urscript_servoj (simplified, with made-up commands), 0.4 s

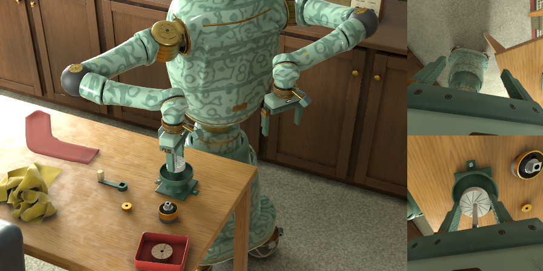R joints 73 84 -72 135 113 -103 43, 351 -346 102, 0 0 -100, 64 -77 0, 56. L joints 114 12 -105 110 125 -89 121, 397 1 139, -1 0 -100, 0 -100 0, 110. Torso joints 259. Camera 1687 -980 1268, -71 39 -59, 49 87 -1
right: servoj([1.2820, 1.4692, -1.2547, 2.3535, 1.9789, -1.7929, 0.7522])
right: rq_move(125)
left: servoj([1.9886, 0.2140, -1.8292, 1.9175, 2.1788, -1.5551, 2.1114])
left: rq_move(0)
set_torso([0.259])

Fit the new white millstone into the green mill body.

right: servoj([1.2799, 1.4664, -1.2553, 2.3511, 1.9766, -1.7935, 1.0378])
right: rq_move(152)
